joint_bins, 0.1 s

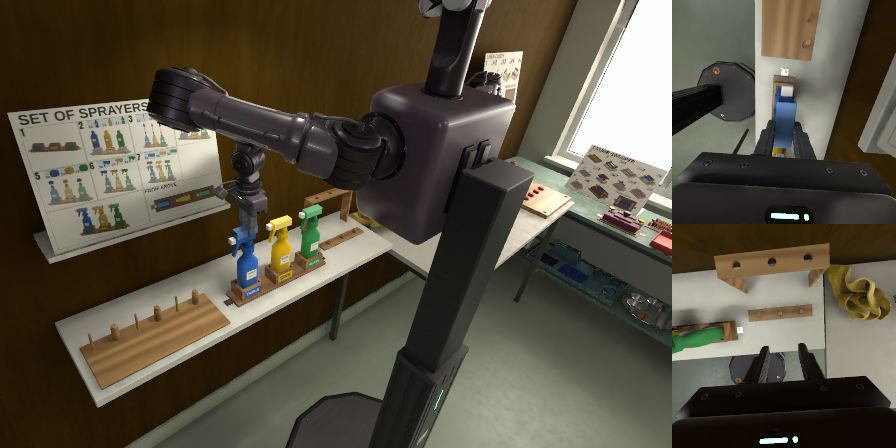R joints 103 71 -124 121 -62 -15 137, 414 -300 1052, 18 0 -98, -1 -100 0, 40. L joints 104 41 -125 111 -61 1 -114, 434 178 1048, 1 -2 -100, 100 -1 1, 24. Torso joints 919. Base. Camera -351 731 1691, 55 -65 -53, -70 -70 13

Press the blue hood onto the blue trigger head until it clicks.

128 128 128 128 128 128 128 93 126 127 127 127 129 127 127 0 128 128 128 128
